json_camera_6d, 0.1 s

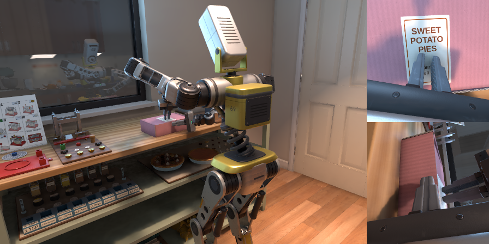R -55 11 1440, -98 15 11, -18 -95 -25, 0. L -100 -30 1493, -10 80 59, 93 -14 34, 12. Base. Camera 453, -4 -96 -27
{"right": {"position": [-0.055, 0.011, 1.440], "rotation": [-0.071, 0.266, -0.961, -0.176, -0.952, -0.251], "gripper": 0.000}, "left": {"position": [-0.100, -0.030, 1.493], "rotation": [-0.353, -0.585, 0.730, 0.930, -0.136, 0.340], "gripper": 0.012}, "base": [0.000, 0.000, 0.000]}

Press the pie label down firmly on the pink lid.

{"right": {"position": [-0.056, 0.010, 1.441], "rotation": [-0.075, 0.268, -0.961, -0.175, -0.952, -0.252], "gripper": 0.000}, "left": {"position": [-0.090, -0.023, 1.478], "rotation": [-0.358, -0.574, 0.736, 0.929, -0.138, 0.345], "gripper": 0.012}, "base": [0.000, 0.000, 0.000]}
